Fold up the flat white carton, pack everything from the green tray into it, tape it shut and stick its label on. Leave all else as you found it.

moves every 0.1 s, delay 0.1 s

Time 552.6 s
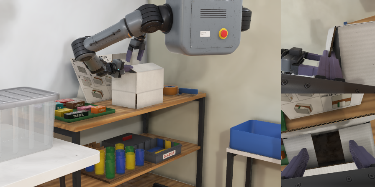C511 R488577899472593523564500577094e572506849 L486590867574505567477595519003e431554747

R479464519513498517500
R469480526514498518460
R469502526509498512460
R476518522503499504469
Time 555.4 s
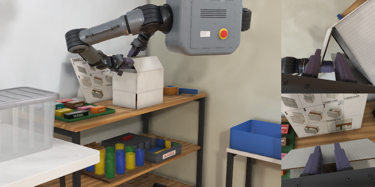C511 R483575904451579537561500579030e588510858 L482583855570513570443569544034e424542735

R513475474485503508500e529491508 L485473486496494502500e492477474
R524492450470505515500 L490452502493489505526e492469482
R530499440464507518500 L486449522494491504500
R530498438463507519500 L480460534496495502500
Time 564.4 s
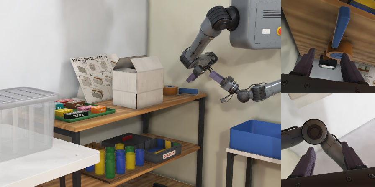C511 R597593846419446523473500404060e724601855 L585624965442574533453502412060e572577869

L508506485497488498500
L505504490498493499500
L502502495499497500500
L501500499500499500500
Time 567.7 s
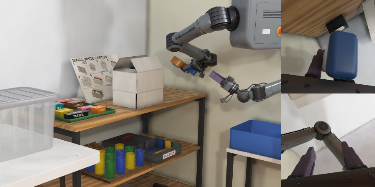C511 R597593846419446523473500404060e724600855 L575605963434538565428443460026e547552872

hold
hold
hold
B500501500
B497505498
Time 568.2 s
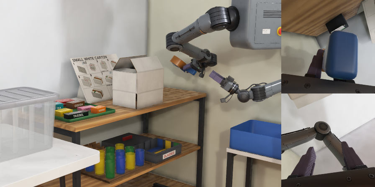C511 R597593846419446523473500404060e724600855 L575604963434538565428443460026e547552872

B491514496
B485524493
B480533490
B475541488
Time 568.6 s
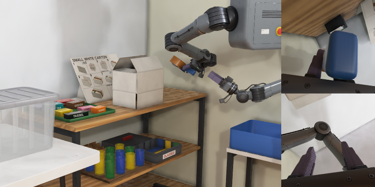C511 R592593840419446524472500404060e718601844 L573604957435538566428443461026e542552865

B471547486
B469551484
B467554483
B467555483
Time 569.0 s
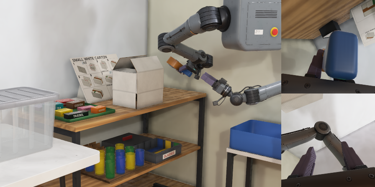C511 R579593822420446528467500406060e704601819 L565605940438538569426443465026e529552849

L500499500501500501500 B468553484
B469551485
B472546486
L500498501 B476540488
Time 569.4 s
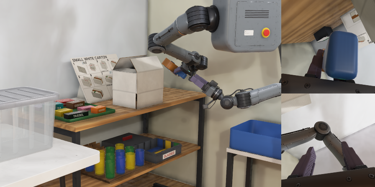C511 R563593802422446532463500407060e689601795 L555605921441538572424443468026e516552833

B481532490
B486523493
B492513496
hold
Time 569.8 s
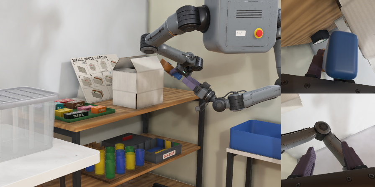C511 R554593792423446534460499408060e681600784 L549605911443538573424443470026e508552825

hold
hold
hold
hold
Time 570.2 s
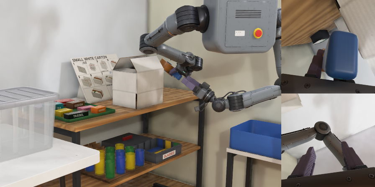C511 R554593793423446534460500408060e681600784 L549604912443538573424443470026e509552825

hold
hold
R490493524499495492534 L504485517496511513500
R479485547499490484500 L507471535491522526500
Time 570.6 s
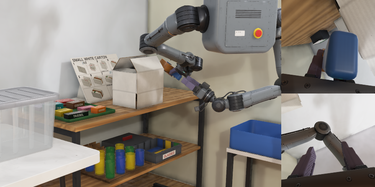C511 R553593793421448533461500408060e683601788 L549604912444537574424440473026e509549827

R476482559500489481500 L508463545490525530500
R477483557499489480500 L509465542490525530500
R478483553499488480500 L509468537490525530500
R478483554499488481500 L510468538490525530500
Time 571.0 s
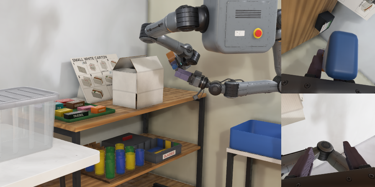C511 R543585817406473519478507403083e684600812 L553590930462530587456411512026e511530834

R479483556499489481500e487482570 L509467540490524530500
R479483554499489480500e482473574 L508467538490524529500
R480483554499489480500e477465572 L504466531487523528500
R480484554499489481500e472457568 L497463523484520528500
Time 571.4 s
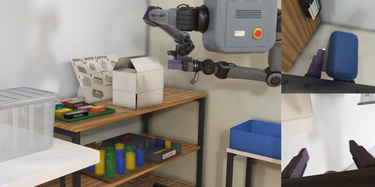C511 R533578841400502502498509400094e676589843 L557576947483535592510408537026e518508838

R480484554499489481500 L484461509478513527500
R480484554499489480500 L472458494474506526500
R480484553498489481500 L464456484472501525500
R477486551498490482500 L461456480471499525500e538466499
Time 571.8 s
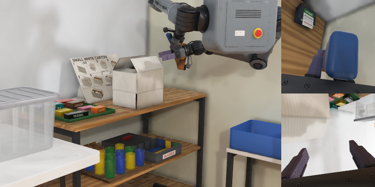C511 R524571865406530486517506402094e659565867 L548559948478562576552442562026e526490836

R471491544499492486500 L463457480472499523500e548475503
R464496537500495491500e447442510 L464459481474499522500e555490506
R462501530500498495500e450449501 L476471486483499515500e542499505
R463503526e452459492 L492487495495499506500e519502502
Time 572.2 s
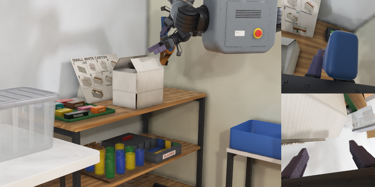C511 R510567883415546475528500404094e636540873 L532541939453576545563493577026e547483837

R463506521e450464483 Le504502501
R474504515e462477484
R490501508e484492493
Re498500500
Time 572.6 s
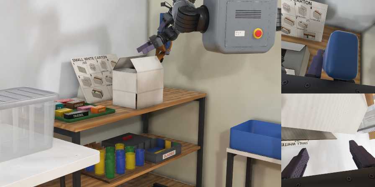C511 R497568891415547475528499404094e621529867 L531539938451576543563496578026e547483837

R500502501501500500500
hold
R499500500
hold
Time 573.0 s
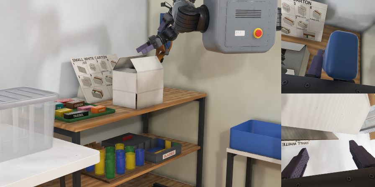C511 R497569891415547475528500404094e621530867 L531540939451576543563496578026e547483837

R500509502
R500521504
R500526504500502499500
R500524503501504497500
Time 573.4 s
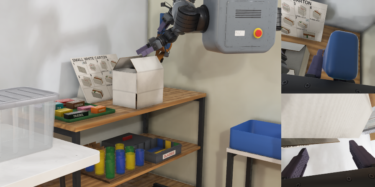C511 R497574892415547476528500404094e619532866 L531540939451576543563496578026e547483837

R501524503501511495500 L500508500499500500500
R502522503500519495500 L499521498498500500500
R503520504500524496500 L499530497497501500500
R502519504500526498486 L498530497497501500500
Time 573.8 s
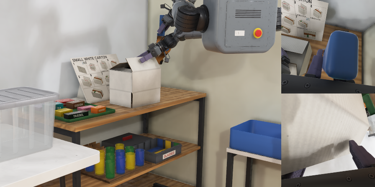C511 R497583893415552494507501400094e626542867 L531546938451577541563498578026e546487839

R504525503499520499500e512524498 L496527494498500500500
R506532502499511498500 L495524490498500500500
R506538501499506498500 L493518487
R507543501 L491511484
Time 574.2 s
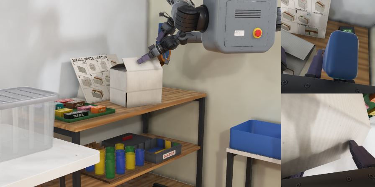C511 R497583895415552509490500401094e629545868 L528557936451578539563501577026e541489839

R503503496500500500510 L503502497500500500500
hold
hold
hold
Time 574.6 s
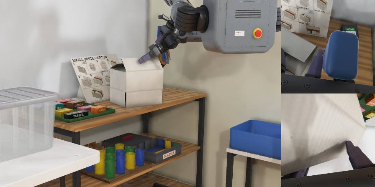C511 R498584893415553506492500400084e628545868 L529560934451578539563502577026e541489839

hold
hold
R501493501499501500460 L510495505
R501484501499501500460 L519492511
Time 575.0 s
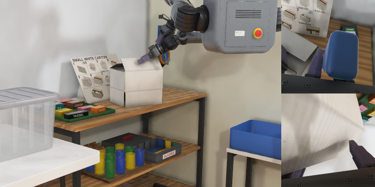C511 R497583894415552508490500400094e629545868 L528559935451578539563502577026e543490840

R501478501500500500460 L524490514
R500479500500500500460 L521491512
R499479500499500500460 L513494507
R500478500500500500467e500487504
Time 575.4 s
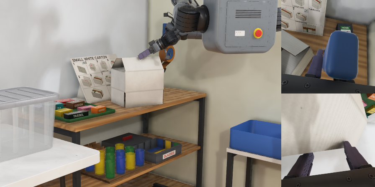C511 R497575894415552508490500400056e629541869 L538555940451578539563502577026e555495842

R499478500e501486504
R500480501
R501488501
hold
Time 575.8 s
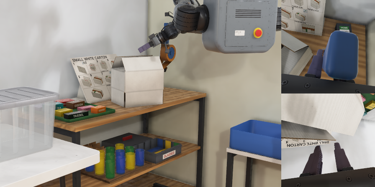C511 R497566894415552509490500400030e629537871 L538555940451578539563502577026e555495842

hold
hold
R499500500500500500540 L499471502503505495500
R500501502500499499540 L500442503507511491500
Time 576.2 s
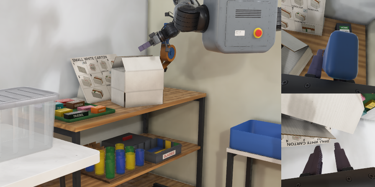C511 R498566894415552509490500400030e629537871 L538551940454579541566499575026e551491840

R501505510500492494540 L498427503509513489500
R506512516499485490540 L501431502509514489500
R507516514499486491540e472467488 L502431502509513489500e468466474
R505517510500491494540 L501431502508513490500e476472476
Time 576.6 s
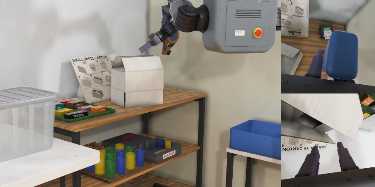C511 R499570899421561494507499400057e620526868 L538521941477578558577478560026e533472829

R503510506500496497537 L501430501509513490500e480478479
L500435501509512490500e484483482
R501501500 L500460501505508493500
L500486501
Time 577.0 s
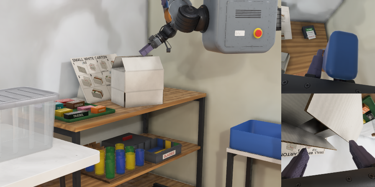C511 R500573900423563491510499401094e617524865 L538496941498573568582463543026e527465822

L501499501501500500500
hold
hold
R499500501500500500488
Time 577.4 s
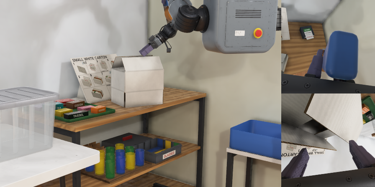C511 R500573900423563491510499401094e617524866 L538496941497573568582463543026e527465822

R499502501
R500504500
R500506500
R500506501
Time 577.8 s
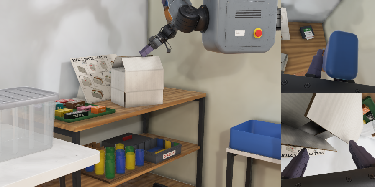C511 R500574900423563492510499401082e617525865 L538496941497573568582463543026e527465822

R499506500500501500490
R500507500500504500500
R500506501500507501490
R501507501500508501500
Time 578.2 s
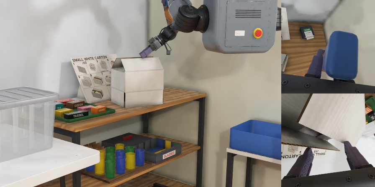C511 R500577900422562496505499400062e620528867 L538496941497573568582463543026e527465822

R500505501500507502500
R500506501500507502493
R501506501500508501500 L500498500
R500506500500508501494
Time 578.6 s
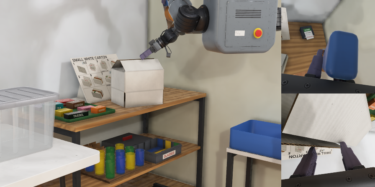C511 R500579901420560505493499400055e625534869 L538496941497573568582463543026e527465822

R500507500500508501500 L500499500501500499500
R500507500500508501500 L500499500
R501508500500509501496
R501508500500509500500 L500499500500500499500
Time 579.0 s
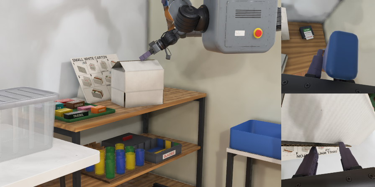C511 R500581901420559515481499402045e628539869 L538496941498573569582462543026e527465822

R501507500500508500500
R500508500500508501500
R500509500500508501500
R500509500500508500500
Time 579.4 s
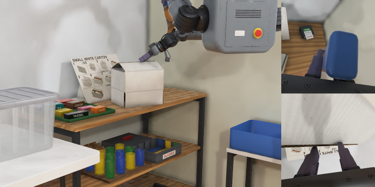C511 R500583901422557525469499405045e629543869 L538496941498573568582462543026e527465822

R500508500500508500497
R500508499500507500496
R500509499500507500500
R500509498500507501500
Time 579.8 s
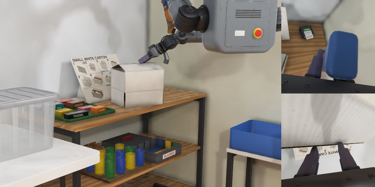C511 R500585901425556534458499409041e628546867 L538496941498573568582462543026e527465822

R501509499501506501500
R500510499501505500500
R500510499500505500500
R501509500500505500500
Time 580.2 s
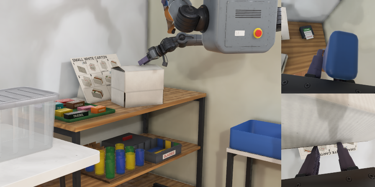C511 R500587901427554542450499413041e628548866 L538496941498573568582462543026e527465822

R501510500500504500500
R501510500500503500500
R501510500500502499500
R501510500500502499500
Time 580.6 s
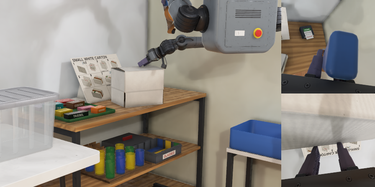C511 R500590901428553545446499416041e628550865 L538496941498573568582462543026e527465822

R501510500500502500500
R502510500
R502510500500500499500
R501512500
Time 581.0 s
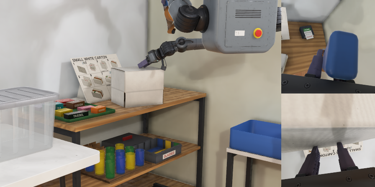C511 R500591901429552547445499417041e628551864 L538496941498573568582462543026e527465822

R501513500
R503514499 L501499499
hold
hold
